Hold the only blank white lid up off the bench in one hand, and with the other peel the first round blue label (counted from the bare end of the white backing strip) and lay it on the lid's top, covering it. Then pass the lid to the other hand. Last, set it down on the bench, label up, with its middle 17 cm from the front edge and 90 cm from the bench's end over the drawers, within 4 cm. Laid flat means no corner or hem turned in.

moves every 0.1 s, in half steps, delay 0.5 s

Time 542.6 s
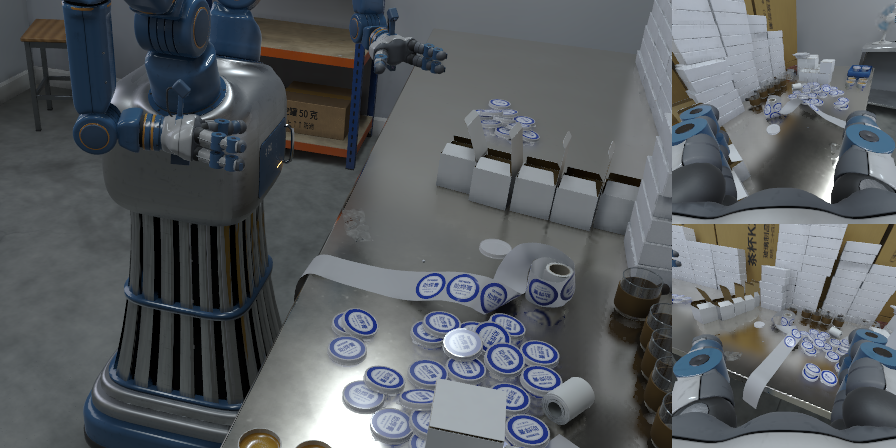C529 R463627548599507507508492401115t500428616i515570617m485570617e412546550 L544623654537507407407503463115t500572616i515429617m485429617e510545720

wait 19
R500504500 L500504500
R500514500e500514500 L500514500e500514500
R500526500e501526503 L500526500e497528501
R500538500e499538502 L500538500e497538501
R500548500e498548495 L500546500e504546500
R500552500e499552493 L500552500e507550499
R500548500e500548496 L500548500e504548500
R499542502e500542500 L499542502e500542500
R497538501e499540502 L497540501e500540500
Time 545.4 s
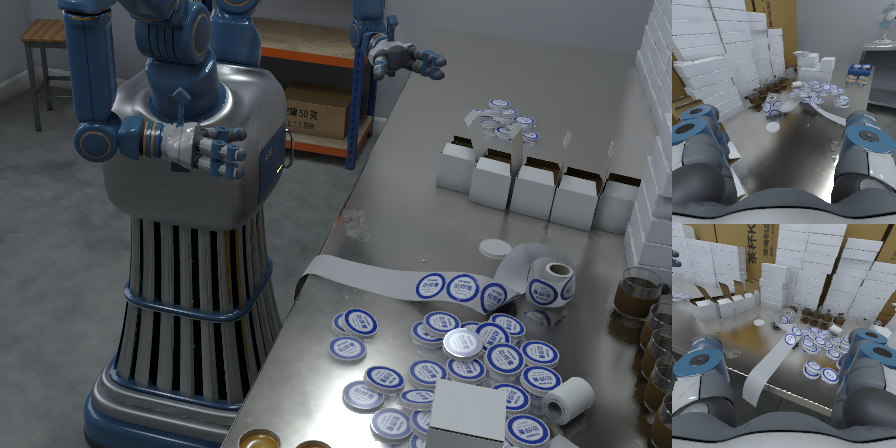C529 R463631548599507507508492401115t500428616i515570617m485570617e412549550 L544628654537507407407503463115t500572616i515429617m485429617e510549720

R498538499e500540500 L498540499e500540500
R500538500e500540500 L500538500e500540500
R500538500e500538500 L500536500e498538499
R500538500e500538500 L500538500e498538499
R500540500e500540500 L500540500e500540500
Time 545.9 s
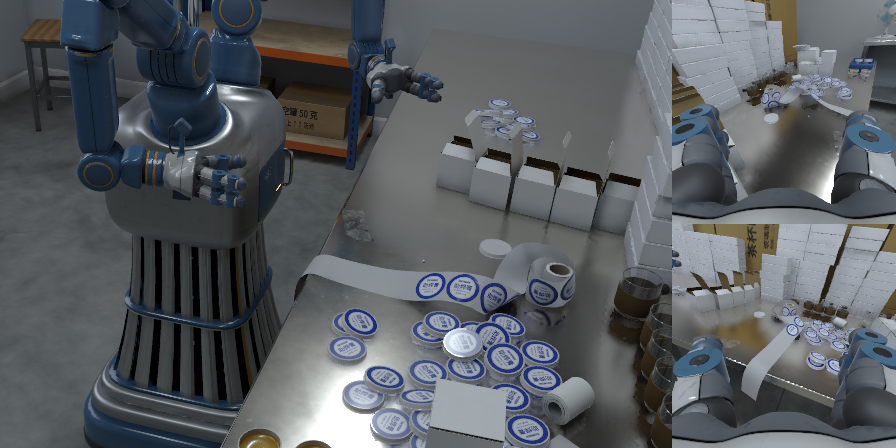C529 R463645549599507507508492401115t500428616i515570617m485570617e412562549 L544641654537507407407504463115t500572616i515429617m485429617e511562720

R500538500e502540501 L500540500e500540500
R500534500e502534505 L500534500e496536500
R500524500e502526510 L500524500e488526501
R499512502
hold
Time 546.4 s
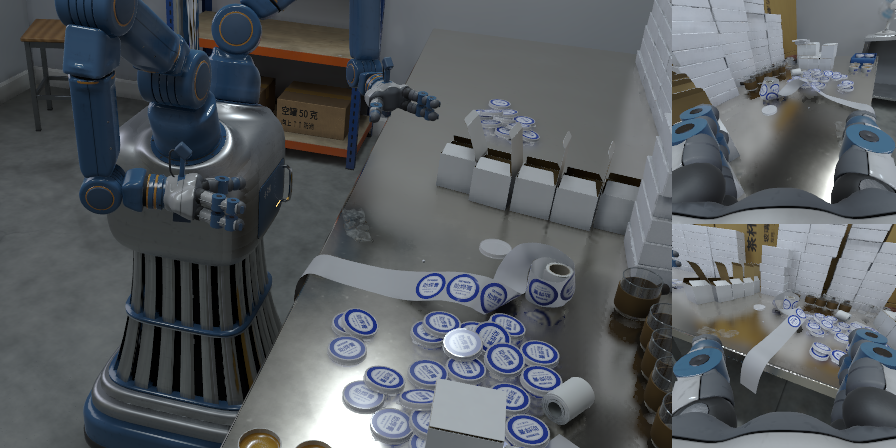C529 R463655548599507507508492401115t500428616i515570617m485570617e412573549 L544652654537507407407503463115t500572616i515429617m485429617e511572720

hold
hold
L499502502
R501500498t500501500i500498500m500498500 L500502500t500499500i500502500m500502500
R524496497491496509500t500507500i500493500m500493500 L513504471510494503500t500493500i500507500m500507500
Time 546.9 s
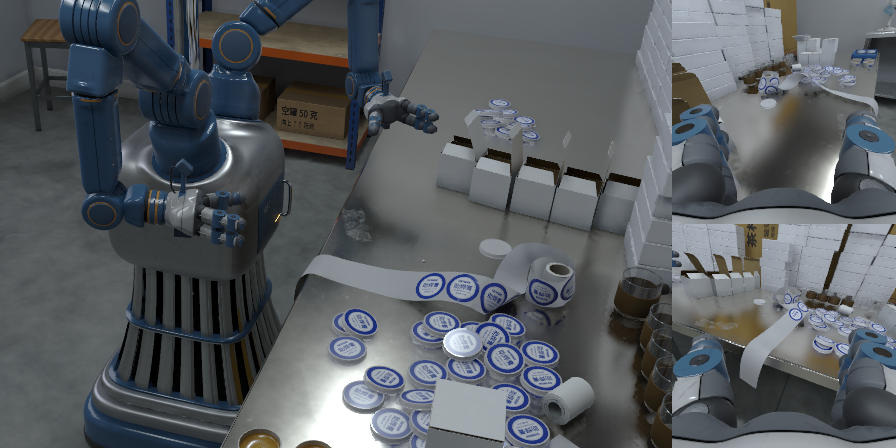C529 R463662549599507508508492401115t500428616i515570617m485570617e412581550 L544658654537507407407503463115t500572616i515429617m485429617e510580720

R552494496481492519500t500512500i500488500m500488500 L532508435520488508500t500488500i500512500m500512500
R568492495476490524500t500511500i500489500m500489500 L539510417526486511500t500488500i500511500m500511500
R569492493474490525500t500510499i500490499m500490499 L540512415528484512500t500489499i500511499m500511499
R568490495474490525500t500510499i500490499m500490499 L539512417530484511500t500489500i500511500m500511500
R568490495474492525500t500511500i500489500m500489500 L541510418530484511500t500489500i500511500m500511500
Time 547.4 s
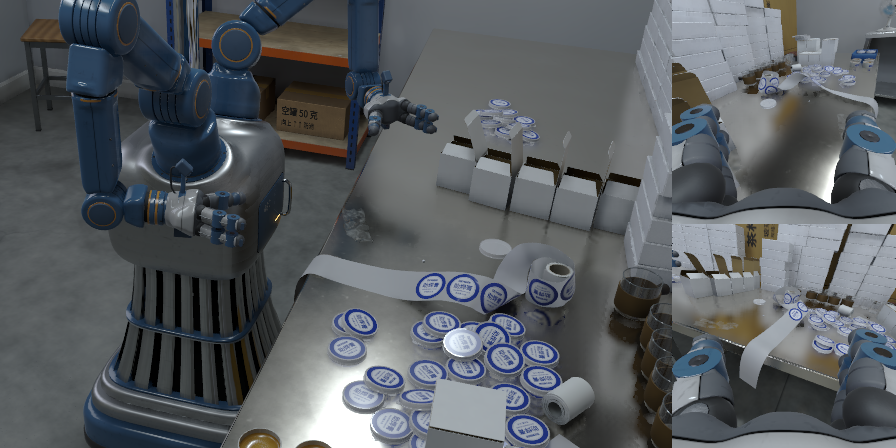C529 R465662548599510508510489401115t500430616i515568618m485568618e413579551 L546659651538510408408504462115t500570616i515432618m485432618e510580719

R569492493474492525500t500511498i500488498m500488498 L542510416528484512500t500488498i500512498m500512498
R569492493475490523500t500512496i500488496m500488496 L540510415528484512500t500489496i500512496m500512496
R569490493476490524500t500512494i500488494m500488494 L539514421526484511500t500491496i500508497m500508497
R569490493475490525500t500507500i500494500m500494500 L542516429524486510500t500488498i500509499m500509499
R570494496474490525500t500501499i500499499m500499499 L543520439521488511500t500498498i500502498m500502498
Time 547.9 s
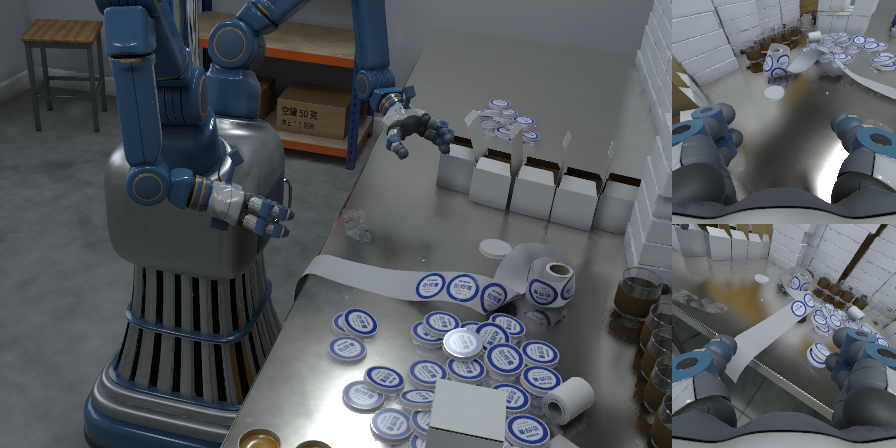C529 R484659547593534512523469408084t500446616i515552617m485552617e423567562 L557662629548537420413505451083t500553616i515448618m485448618e508574702

R568498495474490525500t500503498i500499499m500499499 L544522446518488509500t500494499i500505499m500505499
R566502494474490525500t500512495i500490496m500490496 L545524453516490508500t500485494i500513496m500513496
R566506494474490525500t500499499i500500499m500500499 L544526455516492508500t500501498i500500498m500500498
R566508494476492524500t500501499i500499499m500499499 L544526460515492510500t500494497i500505498m500505498
R565510493476492524500t500497499i500502499m500502499 L541526460513492509500t500507500i500495499m500495499
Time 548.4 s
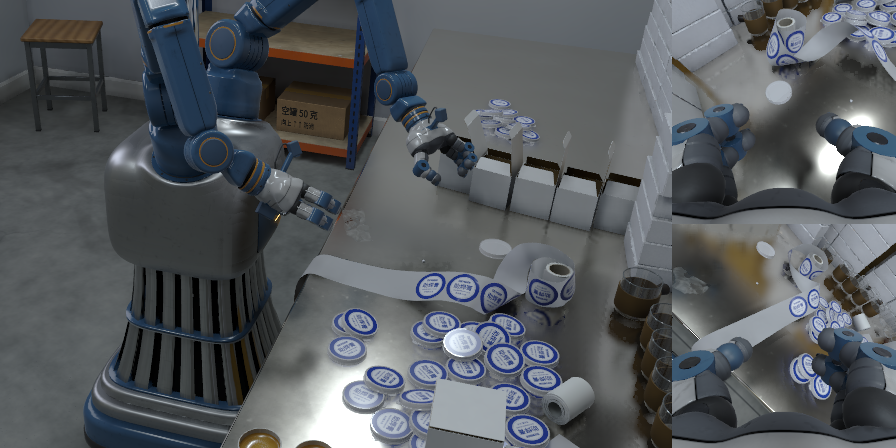C529 R502657545583555510539457419058t500459613i515539614m485539614e427562569 L567666610551557436419508442057t500540613i515460615m485460615e507575684

R560510493475492521500t500499499 L537524463511492508500t500506501i500496500m500496500
R556508496479492518500 L538522466512492506500i500495500m500495500
R554510497481492519500e570504521 L536520465512494506500
R558512497478492520500e582506534 L537524463511494508500
R564512495475492523500e595508547 L539524464511492508500
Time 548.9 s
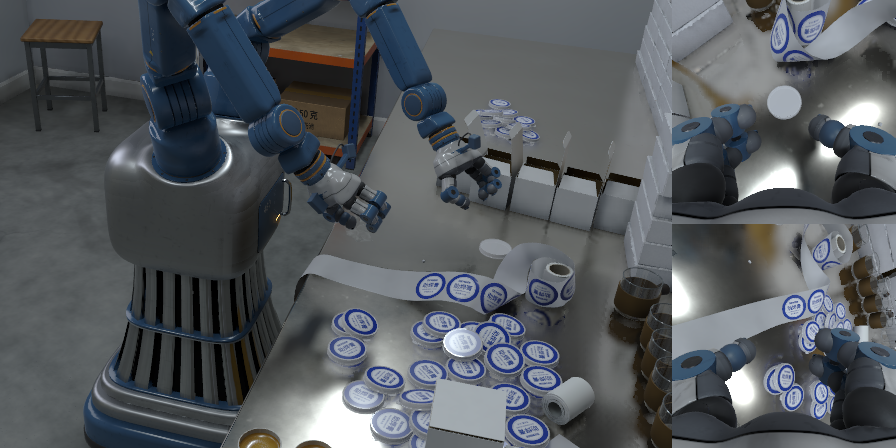C529 R520659544568574502556450434052t500462611i515537612m485537612e434563568 L580673597550570449423509437045t500534610i515466612m485466612e509583667

R568510495474490525500e603512558 L527516478509494505500
R564510495475492523500 L509504491
R541504499484494514500
R515500501493498505500
hold
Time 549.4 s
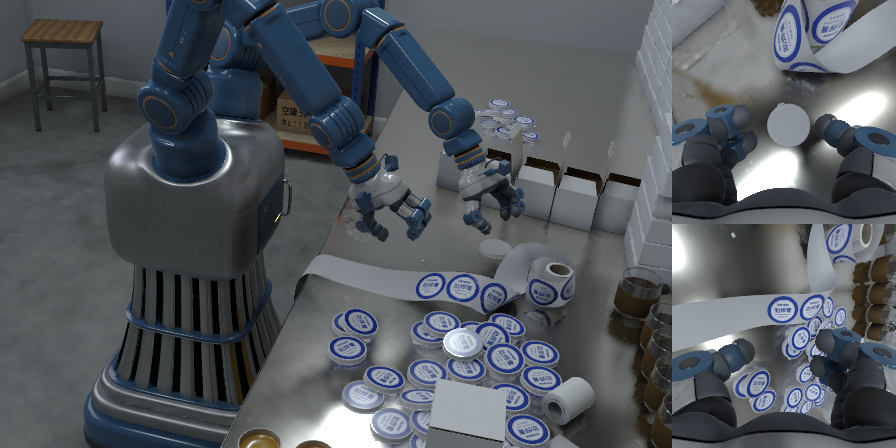C529 R537662543553584490570450450053t500462610i515537611m485537611e452565572 L590679587547579461426510433055t500540611i515462612m485462612e512599654

R497500501
hold
hold
L513512489t500496497i500504498m500504498
L526526480t500493498i500506499m500506499
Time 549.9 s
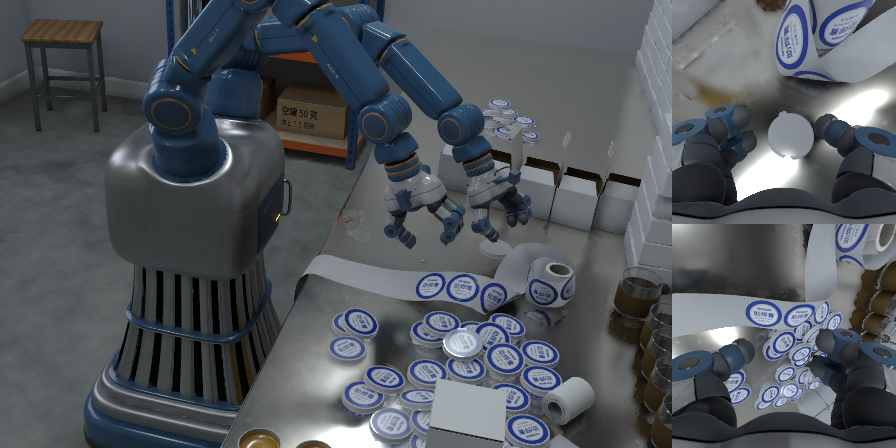C529 R548663542542588479579453461053t500462610i515537611m485537611e471568583 L592681585546581464427511432056t500540611i515461612m485461612e512606650

L524536481t500499499i500502499m500502499
L516532486t500496499i500504499m500504499
L505526496t500488494i500510496m500510496
L494522503499500502500t500497498i500502499m500502499
L485514512503500504500t500502500i500498500m500498500
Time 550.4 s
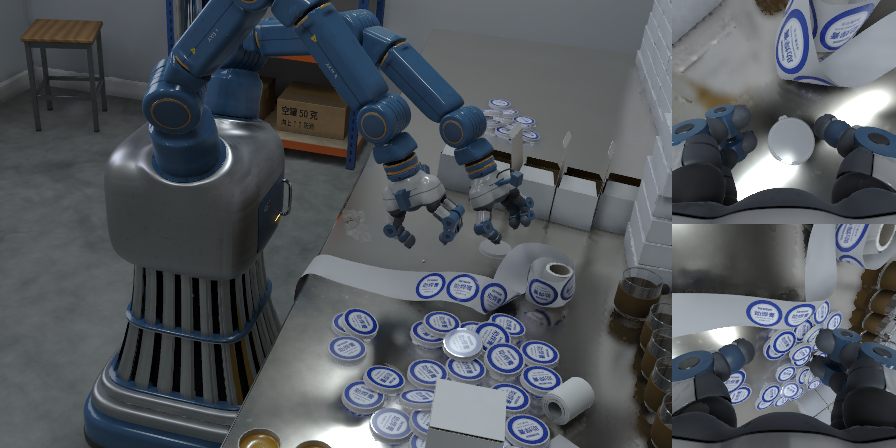C529 R548663542542588479579453461053t500462610i515537611m485537611e471568583 L594683584546581464427511432053t500538610i515463611m485463611e513609650

L476506519504500505500
L466500527508500511500e501458512
L456500533513500518500e501460516
L453502538517500520500
L451502538518500521500t500501500
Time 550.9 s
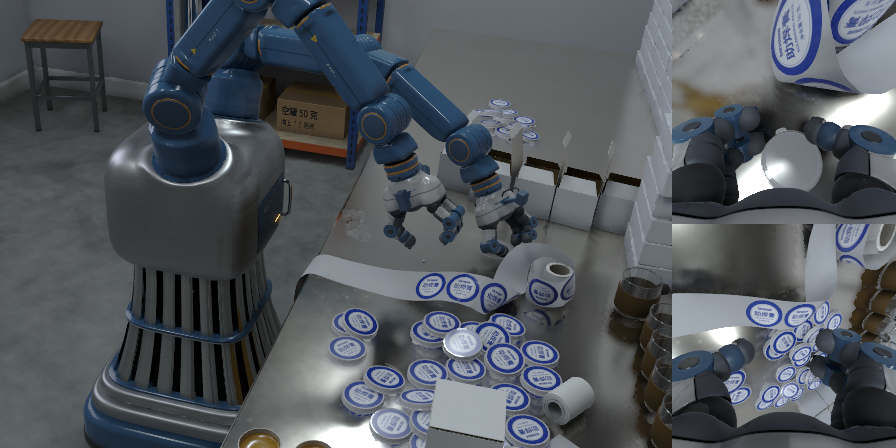C529 R548664542542588479579453461053t500462610i515537611m485537611e471568583 L597690582545582464427511432038t500530606i515470609m485470609e515621648

L454500537517500523500
L456500536515500519500
L464500531512500515500
L470500523511500513500
L483500511507500508500
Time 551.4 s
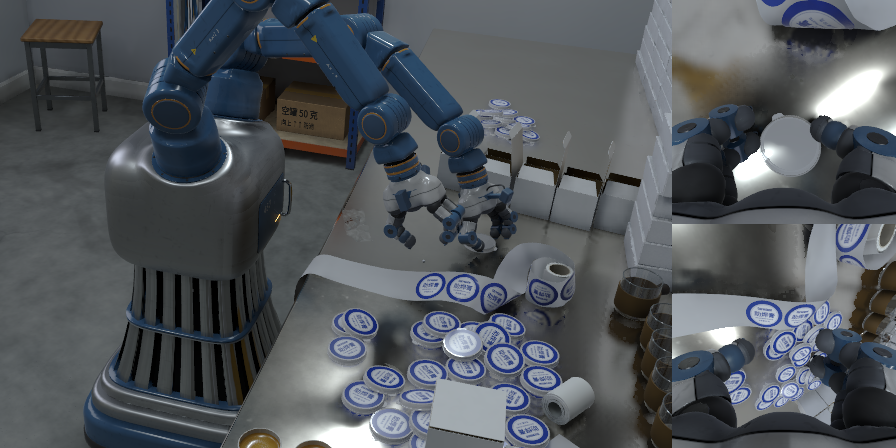C529 R548664542542588479579453461053t500462610i515537611m485537611e471568583 L586691591534590473426508433047t500535608i515465610m485465610e514611651

L494500503
hold
hold
hold
L500498500t500506504i500494504m500494504
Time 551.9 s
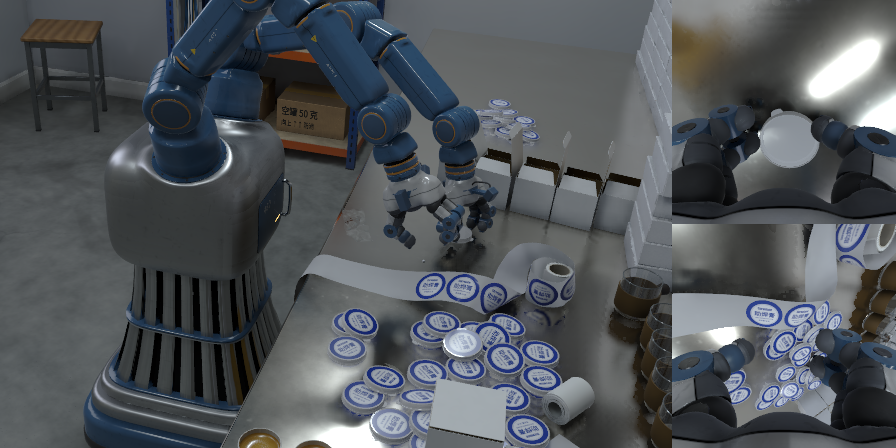C529 R548664542542588479579453461053t500462610i515537611m485537611e471568583 L576691598519597485425505434048t500536608i515465610m485465610e513604652

Lt500511507i500490507m500490507
L499496502501500503500t500511507
L495496504502500505500i500492505m500492505
L492498507505500507500i500496502m500496502
L490498511508500511500t500502501
L487500511510500516500
L486500513511500517500
L484500514513500518500
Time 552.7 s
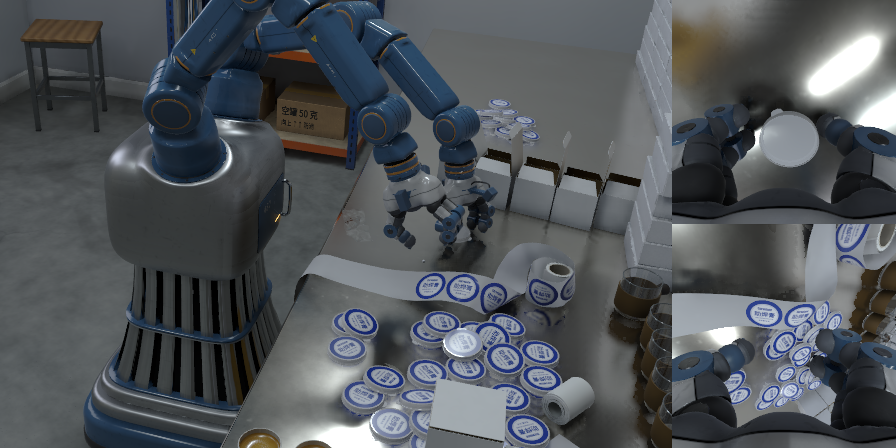C529 R548664542542588479579453461053t500462610i515537611m485537611e471568583 L576691599518597486425504434066t500545614i515457616m485457616e514605653

L485498512511500517500
L489500508508500511500
hold
hold
hold
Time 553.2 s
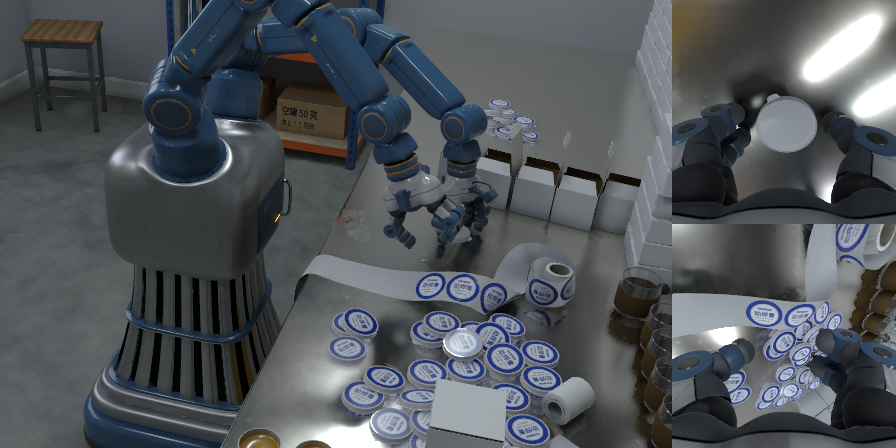C529 R548664542542588479579453461053t500462610i515537611m485537611e471568583 L573691601507600493425500434072t500548616i515454617m485454617e515608652

L501502498t500495497i500504497m500505497
L501504498
L501506498t500496500i500502500m500502500
L501506498t500486497i500510498m500510498
L501504498t500496499i500503499m500502499
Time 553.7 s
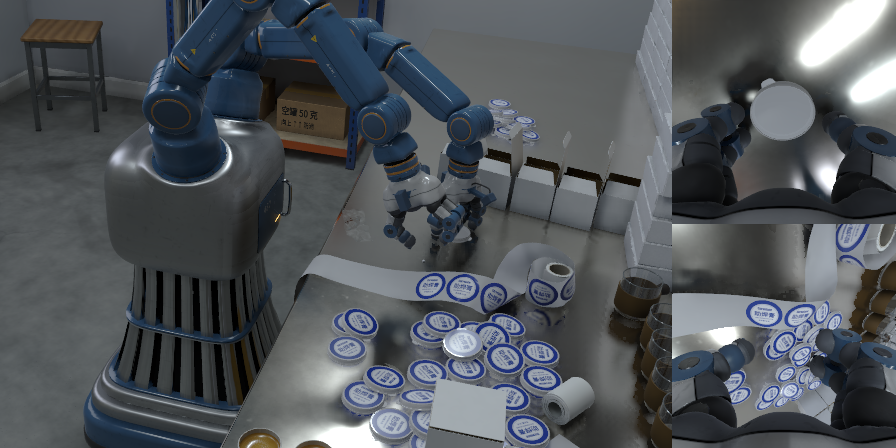C529 R548664542542588479579453461053t500462610i515537611m485537611e471568583 L571691603498600499425498434072t500548616i515454617m485454617e515613651

Lt500488496i500510497m500510497
Lt500484494i500515496m500513496
Lt500487496i500513497m500510498
Lt500491497i499510497m501505498
L499510502t500498498i499507496m501502497
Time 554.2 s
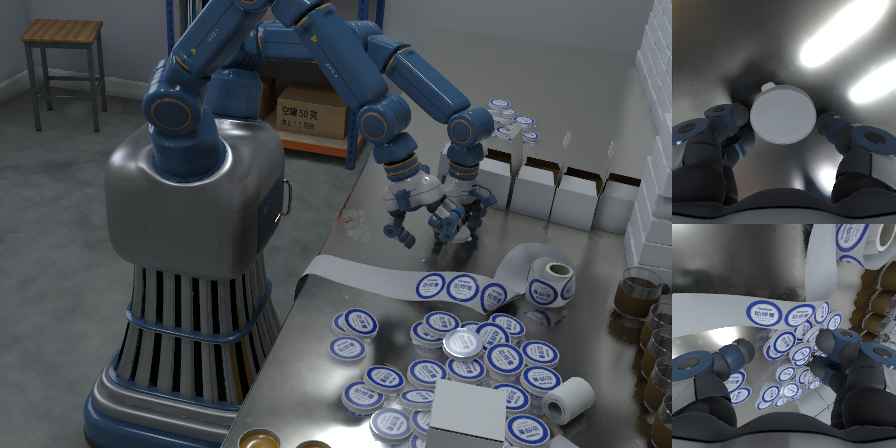C529 R548664542542588479579453461053t500462610i515537611m485537611e471568583 L571692602499600499425498434056t500539613i515460615m485462615e515614651

Lt500497495i499507494m501502495
Lt500498496i499506496m501501496
Lt500498497i499505497
Lt500499498m501500498
Lt500499500i499504499
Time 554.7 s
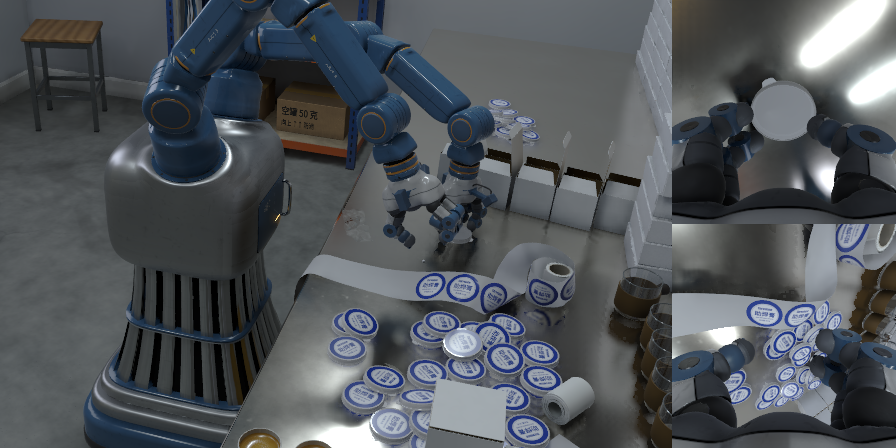C529 R548663542542588479579453461053t500462610i515537611m485537611e471568583 L571691602499600498425498434045t500533611i516463613m484468613e516614651

Lt500499500
Lt500499500
Li500504499
L497506501t500496499i500506499m500502500
Lt500493498i500508498m500504499
L497508501t500492497i500509497m500505498
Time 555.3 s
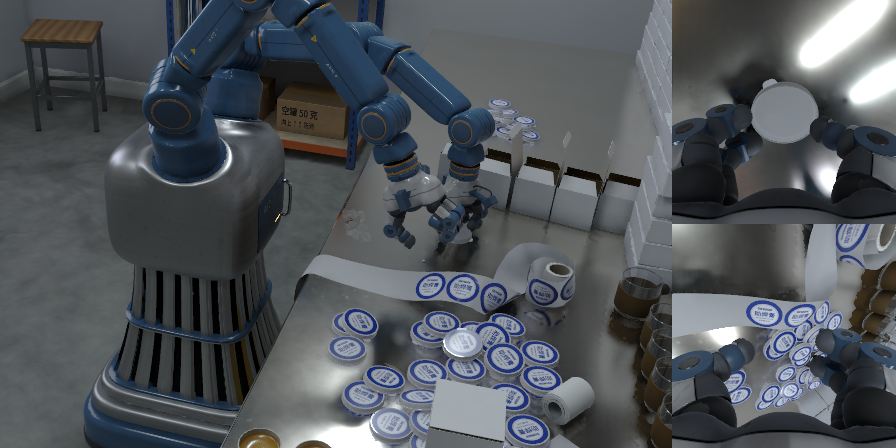C529 R548664542542588479579453461053t500462610i515537611m485537611e471568583 L571692602498600498425497434047t500535607i516463610m484468610e516615651

hold
hold
hold
hold
L497510501
hold
hold
L497508501
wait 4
L500504500t500496499i500505499m501502500
L498506499t500500501i500501500m500501500
L498508499502502501500t500501501i500499501m500499500
Lt500502501i500498501m500498500
L499506497t500503502i500497502m500497501
L499506497t500504503i500497503m500496502
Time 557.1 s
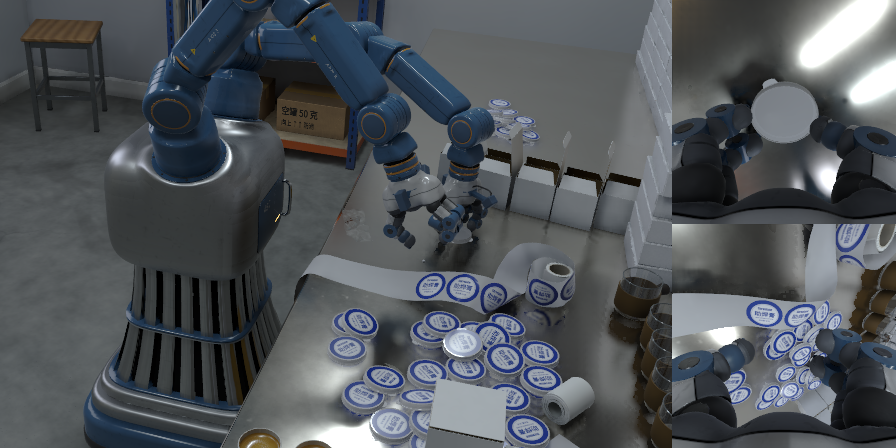C529 R548664542542588479579453461053t500462610i515537611m485537611e471568583 L571692602499600498425498434047t500535607i516463610m484468609e516615651

L500506496t500511507i499493506m500490506
L502504496t500514508i499489506m501488507
L501504498t500514507i499488506m501490506
Lt500507503i500487504
Lt500500501i500487503m501497502
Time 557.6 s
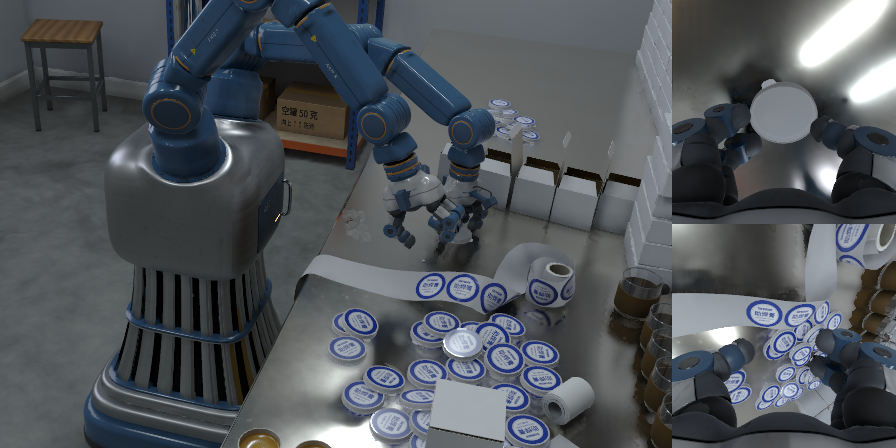C529 R548664542542588479579453461053t500462610i515537611m485537611e471568583 L571692602498600498424497435051t500537608i516461612m483466610e516616650

Li501488502
L500514504t500500499i501498499m500503498
L500518504t500497499i501501499m500505497
L499522506t500497498i501507496
L497524505t500496498i501505498m500503498
